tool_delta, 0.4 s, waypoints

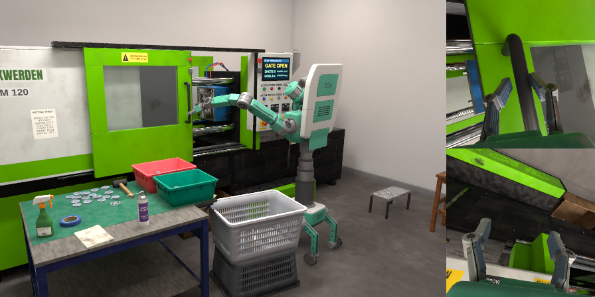R 623 626 3263, -24 93 29, -75 1 -67, 90. L -275 374 2799, -79 45 41, -46 -1 -89, 32. Base. Camera 1548, 0 23 97, 100 0 0

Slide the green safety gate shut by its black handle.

R500496502500500500500 L518389452509500504498 B500499500
